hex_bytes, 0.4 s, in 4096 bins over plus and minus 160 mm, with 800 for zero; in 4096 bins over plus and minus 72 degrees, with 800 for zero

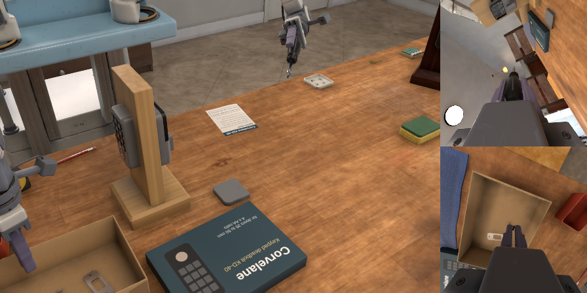R -318 544 416, 0 100 1, -72 -1 69, 5. L 177 412 948, -22 -1 -98, 35 93 -9, 29. Camera 649, 0 60 80, 100 1 0

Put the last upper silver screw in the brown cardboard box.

803802A4C800800800FF9800800801800800800C39
